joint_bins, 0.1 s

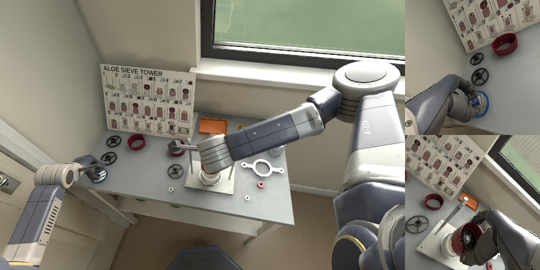R joints 20 91 -112 115 48 -85 119, 422 -65 154, 0 1 -100, 97 -26 -1, 70, tips 15 2 124, 24 87 125, 6 88 125, -10 43 56, -22 42 51. L joints 92 35 -90 93 25 -56 18, 469 386 23, 0 0 -100, -97 -26 0, 18, tips 15 -30 125, 24 -63 126, 7 -63 126, -10 -40 66, -22 -39 59. Torso joints 608. Base. Head -5 52. Camera 108 -6 683, 62 -6 -78, -9 -100 0

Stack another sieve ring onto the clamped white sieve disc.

128 129 130 128 130 127 127 193 128 126 128 128 129 128 128 129 128 128 128 128 128 128 128 128 128 128 128 128 128 128 26 128 126 127 128 130 127 128 130 127 128 128 128 128 128 128 128 128 128 128 128 128
